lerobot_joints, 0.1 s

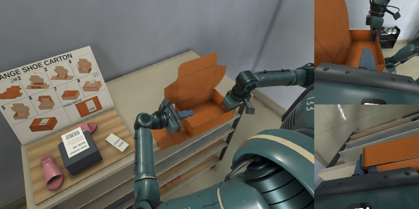R joints 49 31 -70 116 50 -99 78, 379 -93 21, 12 -1 -99, 8 100 0, 9. L joints 24 40 -32 93 118 -70 88, 424 100 96, -8 -96 -27, -97 14 -21, 0. Torso joints 362. Base. Camera 49 449 696, 60 -32 -73, -51 -86 -4
{"right_j1.pos": 49.0, "right_j2.pos": 31.3, "right_j3.pos": -70.2, "right_j4.pos": 115.7, "right_j5.pos": 50.3, "right_j6.pos": -99.3, "right_j7.pos": 78.3, "right_grip.pos": 8, "left_j1.pos": 24.5, "left_j2.pos": 40.2, "left_j3.pos": -32.3, "left_j4.pos": 93.2, "left_j5.pos": 118.0, "left_j6.pos": -70.4, "left_j7.pos": 88.2, "left_grip.pos": 0, "t1.pos": 362.3, "forward.pos": 0.0, "left.pos": 0.0, "turn_left.pos": 0.0}

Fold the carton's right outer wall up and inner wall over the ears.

{"right_j1.pos": 48.7, "right_j2.pos": 31.4, "right_j3.pos": -70.0, "right_j4.pos": 115.5, "right_j5.pos": 50.6, "right_j6.pos": -98.8, "right_j7.pos": 78.0, "right_grip.pos": 4, "left_j1.pos": 27.3, "left_j2.pos": 39.8, "left_j3.pos": -33.9, "left_j4.pos": 96.3, "left_j5.pos": 112.5, "left_j6.pos": -70.9, "left_j7.pos": 83.2, "left_grip.pos": 0, "t1.pos": 362.3, "forward.pos": -0.1, "left.pos": 0.0, "turn_left.pos": 0.0}
